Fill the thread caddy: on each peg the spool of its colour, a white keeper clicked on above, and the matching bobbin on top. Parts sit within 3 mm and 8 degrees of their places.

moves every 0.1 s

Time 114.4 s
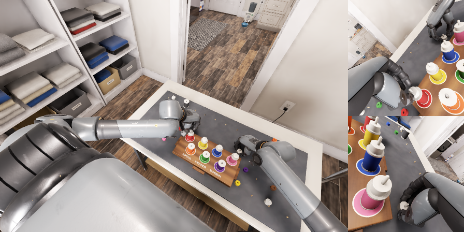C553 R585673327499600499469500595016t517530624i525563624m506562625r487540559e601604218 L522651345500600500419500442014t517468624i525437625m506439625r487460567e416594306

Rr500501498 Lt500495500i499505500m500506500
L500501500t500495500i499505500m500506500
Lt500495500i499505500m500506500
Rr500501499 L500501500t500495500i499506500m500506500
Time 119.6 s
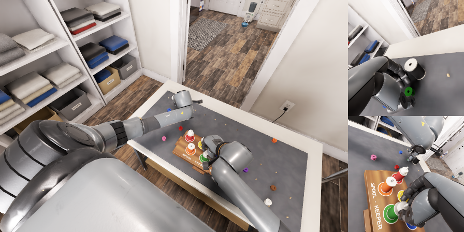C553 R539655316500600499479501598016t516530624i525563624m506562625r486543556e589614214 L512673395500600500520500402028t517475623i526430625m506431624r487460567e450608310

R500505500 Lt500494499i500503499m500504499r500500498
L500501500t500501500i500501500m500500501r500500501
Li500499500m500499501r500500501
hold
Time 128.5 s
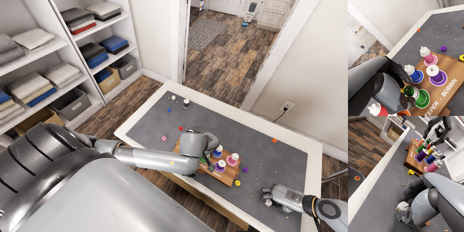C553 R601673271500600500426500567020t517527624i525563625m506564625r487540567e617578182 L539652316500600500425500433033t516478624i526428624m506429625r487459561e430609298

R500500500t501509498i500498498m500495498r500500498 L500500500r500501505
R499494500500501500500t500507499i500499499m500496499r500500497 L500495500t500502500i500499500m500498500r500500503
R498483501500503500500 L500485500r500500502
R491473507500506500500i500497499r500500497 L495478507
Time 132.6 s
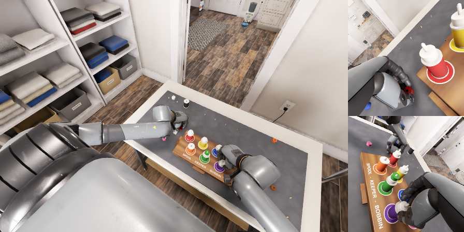C553 R555656306500600499482500598023t517527624i525566625m506565624r486543556e596610200 L512673361500600500427500432015t517470624i525438625m506439625r487460567e418598303

R500494500t500496500r500499505 Lt500497499i500502499m500500499
R500490500i500503500r500499505 Lt501493498i500503499m500501499r500500498
R500492500i500502500m500502500r500499505 Lt501489497i500504499m500502498r500500497
Rr500499505
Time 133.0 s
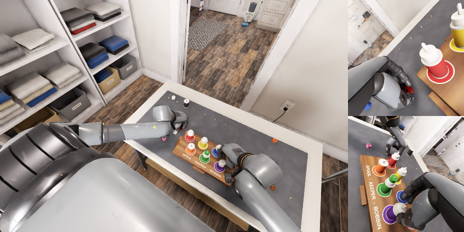C553 R555653306500600500482500598030t516523624i526570625m506570624r487541562e597609200 L512673361500600500427500432013t517468623i525438625m506439624r487460565e418598303

Rr500499505 Li500505499m500504499r500500497
Lr500500497
Rt500504500i500497500m500497500
R502497500t500505500i500495500m500495500 Li500506498m500505498r500500497
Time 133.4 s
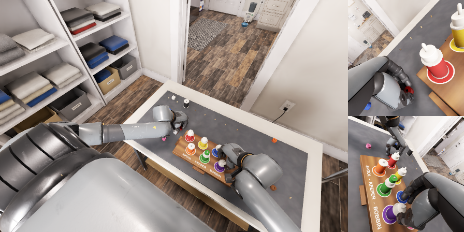C553 R555653306500600500482500598030t516524624i526570625m506570624r487541566e597609200 L512673361500600500427500432013t517468623i525439625m506439625r487460562e418598303

R504495501t500505500 Lt501491498
Rt500505500i500495500m500495500 Lr500500497
R501500500t500504500i500495500m500495500 Lr500499497
R500501500t500504500i500495500m500495500 Lt501490497
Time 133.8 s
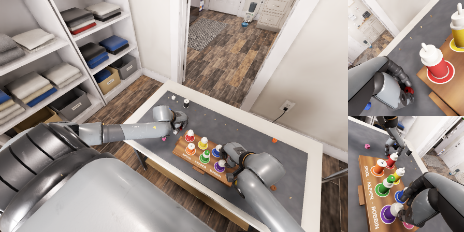C553 R556652306500600500482500598016t517530624i525563625m506563625r487541566e597609200 L511673361500600500427500432013t517469623i525439625m506439624r487459558e418598303

R500502500t500504500i499495500m500495500
Rt500504500i499495500m500495500 Lr500499499
Rt500505500i499494500m500495500
Rt500505500i499494500m500495500
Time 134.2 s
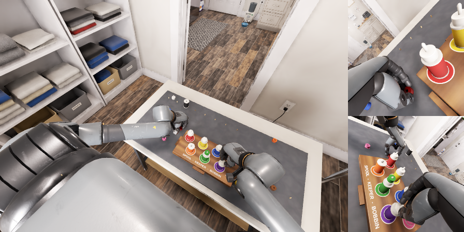C553 R556652306500600500482500598005t517535624i524557625m506557625r487541566e597609200 L511673361500600500427500432013t516468623i525439625m506439624r487458557e418598303

R500501500t500505500i499494500m500495500
R500504500t500505500m500495500
R500507499t501502499i500497499m500499499
R500510499t501505498i500496498m500499499r500500498
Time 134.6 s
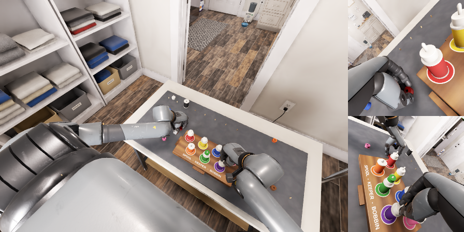C553 R556653307500600500482500598000t516538624i524554626m506552625r487541566e597609200 L512673361500600500427500432013t516468623i525439625m506439624r487458557e418598303

R500514499r500500497
R501515498
R501517497r500500497
hold
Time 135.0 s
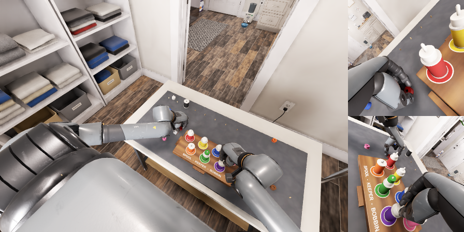C552 R556654308499600502482498598000t516535624i524552624m506552624r487541563e597610201 L512673361501600500427501432013t516468623i525439625m506439624r487458557e419599303

R502515497r500500497
R502510497
R502504497
R501499497
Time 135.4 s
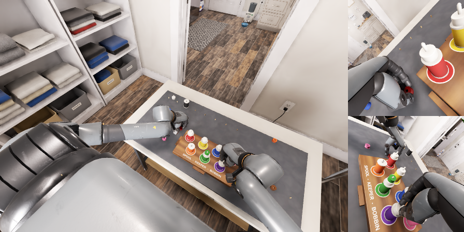C553 R556653307499600501482499598000t516537624i524554625m506552624r487541560e597609200 L512673361500600500427500432013t516468623i525439625m506439624r487458557e418598303

R501495498r500501499
Ri500496499
R500496500t501504499i500494498
hold
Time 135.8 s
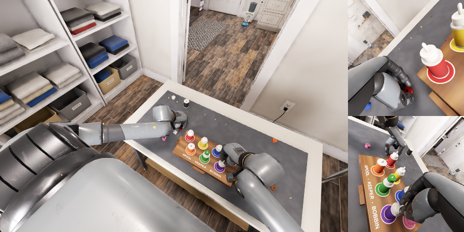C553 R556652306500600499482501598000t516538623i524555625m506552624r487542560e597609200 L511673361500600500427500432013t516468623i525439625m506439624r487458557e418598303

hold
R501489499500504500500t501503500i500495499 L501489500
R502480498500509500500t500501500i500499500 L501476499
R506483493500513500500t500498500i500504500m500502500r500500501 L502463498
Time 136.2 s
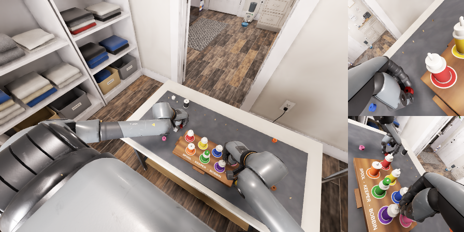C553 R557648306500600500488500599000t516540623i524552625m506552624r487542560e596610200 L512668361500600500427500432013t516468623i525439625m506439624r487458557e417596303

R510491489500516500500t500492500i501511500m500508500r500499504 L504455494
R511501487500518500500t500486500i501514500m500514501r500499505 L510455485500501500500
R511508487500519500500t500482500i502517500m500518501r500499505 L517460475
R511511487500519499500i501513500m500515501 L521470469500501501500
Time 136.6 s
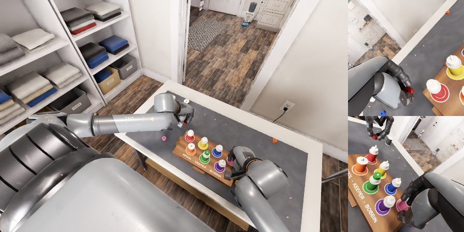C553 R562648300499600500518500598027t516525623i525569625m506568625r487540565e591612194 L517648353500600501426501432013t516468623i525439625m506439624r487458557e414591306

R511512488500518499500m500509500r500500502 L521480470500502501500e507504503
R510513490500518500500 L516494477e507505502
R509513491499518500500r500500501 L509504486
R508513491499518499500 L504504494
